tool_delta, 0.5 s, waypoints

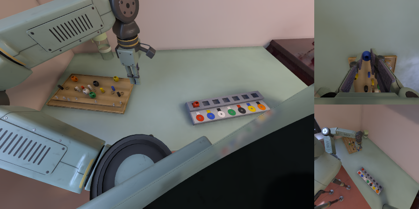R -91 323 345, -1 100 1, -18 0 -98, 20. Base. Head -27 57. Camera 428, 0 84 54, 100 0 0

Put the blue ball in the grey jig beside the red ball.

R694518498500502476496 B500500500
